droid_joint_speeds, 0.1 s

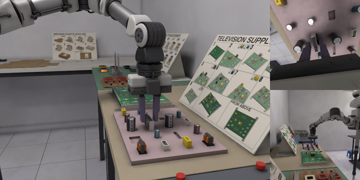R joints -48 110 108 111 77 67 -159, 705 -27 45, 1 0 -100, 98 20 1, 26. Torso joints 612. Base. Camera 659 -623 279, 1 97 -25, 100 -1 0

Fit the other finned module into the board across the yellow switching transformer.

[0.00, -0.01, 0.00, -0.01, 0.00, 0.00, 0.00, 1.00, 0.000, 0.000, 0.000, 0.00]
